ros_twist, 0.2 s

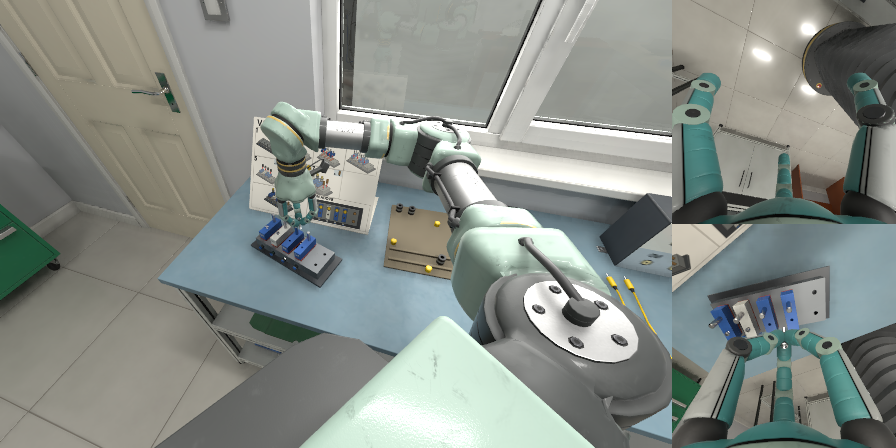R 512 -261 928, 0 0 -100, -92 40 0, 0, tips 0 -7 146, 7 4 146, -7 4 147. L 310 330 1097, 0 0 -100, 0 -100 0, 142, tips 0 82 147, 71 -41 147, -71 -41 147. Base. Head -38 46. Camera 89 -49 1392, 55 -43 -72, -61 -79 0

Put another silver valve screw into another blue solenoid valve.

right_twist: {linear: {x: 0.061, y: 0.063, z: -0.053}, angular: {x: 0.00, y: 0.00, z: 0.00}}
right_gripper: {position: 0.000}
right_thumb: {thumb_x: 0.000, thumb_y: 0.000, thumb_z: 0.000}
right_index: {index_x: 0.000, index_y: 0.000, index_z: 0.000}
right_middle: {middle_x: 0.000, middle_y: 0.000, middle_z: 0.000}
left_twist: {linear: {x: 0.000, y: 0.002, z: -0.001}, angular: {x: 0.00, y: 0.00, z: 0.00}}
left_gripper: {position: 0.142}
left_thumb: {thumb_x: 0.000, thumb_y: 0.000, thumb_z: 0.000}
left_index: {index_x: 0.000, index_y: 0.000, index_z: 0.000}
left_middle: {middle_x: 0.000, middle_y: 0.000, middle_z: 0.000}
cmd_vel: {linear: {x: 0.000, y: 0.000}, angular: {z: 0.00}}
head: {pan: 0.00, tilt: 0.00}
